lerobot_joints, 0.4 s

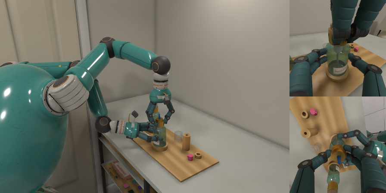R joints 143 9 109 123 71 79 -62, 355 -434 134, -1 0 -100, -81 59 1, 29, tips 0 -23 145, 12 22 146, -12 24 147. L joints 140 -21 -110 75 -164 61 40, 352 -427 73, 62 -75 -23, -77 -64 -1, 50, tips 0 34 145, 12 -33 146, -12 -33 146. Torso joints 384. Camera -326 -880 533, 75 57 -33, 61 -80 -1
{"right_j1.pos": 142.7, "right_j2.pos": 8.8, "right_j3.pos": 109.3, "right_j4.pos": 123.2, "right_j5.pos": 70.6, "right_j6.pos": 79.3, "right_j7.pos": -61.6, "right_grip.pos": 23, "right_thumb_x.pos": 0.0, "right_thumb_y.pos": -23.1, "right_thumb_z.pos": 144.7, "right_index_x.pos": 11.5, "right_index_y.pos": 21.5, "right_index_z.pos": 146.3, "right_middle_x.pos": -11.5, "right_middle_y.pos": 24.1, "right_middle_z.pos": 146.8, "left_j1.pos": 139.8, "left_j2.pos": -20.8, "left_j3.pos": -110.4, "left_j4.pos": 75.3, "left_j5.pos": -163.9, "left_j6.pos": 61.4, "left_j7.pos": 40.1, "left_grip.pos": 39, "left_thumb_x.pos": 0.0, "left_thumb_y.pos": 33.8, "left_thumb_z.pos": 145.5, "left_index_x.pos": 11.5, "left_index_y.pos": -32.6, "left_index_z.pos": 146.1, "left_middle_x.pos": -11.5, "left_middle_y.pos": -33.2, "left_middle_z.pos": 146.1, "t1.pos": 384.3}

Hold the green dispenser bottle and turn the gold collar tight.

{"right_j1.pos": 137.6, "right_j2.pos": 6.9, "right_j3.pos": 104.7, "right_j4.pos": 123.8, "right_j5.pos": 73.5, "right_j6.pos": 85.1, "right_j7.pos": -12.9, "right_grip.pos": 11, "right_thumb_x.pos": 0.0, "right_thumb_y.pos": -5.1, "right_thumb_z.pos": 138.2, "right_index_x.pos": 11.5, "right_index_y.pos": 8.9, "right_index_z.pos": 142.2, "right_middle_x.pos": -11.5, "right_middle_y.pos": 6.9, "right_middle_z.pos": 141.2, "left_j1.pos": 139.9, "left_j2.pos": -20.9, "left_j3.pos": -110.4, "left_j4.pos": 75.2, "left_j5.pos": -163.7, "left_j6.pos": 61.4, "left_j7.pos": 39.9, "left_grip.pos": 28, "left_thumb_x.pos": 0.0, "left_thumb_y.pos": 11.7, "left_thumb_z.pos": 140.0, "left_index_x.pos": 11.5, "left_index_y.pos": -15.4, "left_index_z.pos": 142.6, "left_middle_x.pos": -11.5, "left_middle_y.pos": -14.2, "left_middle_z.pos": 141.6, "t1.pos": 383.9}
